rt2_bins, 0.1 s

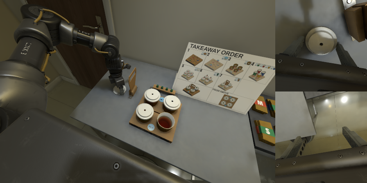R 339 -506 1060, 0 0 -100, 0 -100 0, 110. L 492 315 822, 0 0 -100, -65 -76 0, 88. Base. Head 23 53. Camera 119 29 1381, 56 24 -80, 39 -92 0

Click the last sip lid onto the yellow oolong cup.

0 128 128 128 128 128 128 0 128 128 128 128 128 128 116 128 128 128 128 128
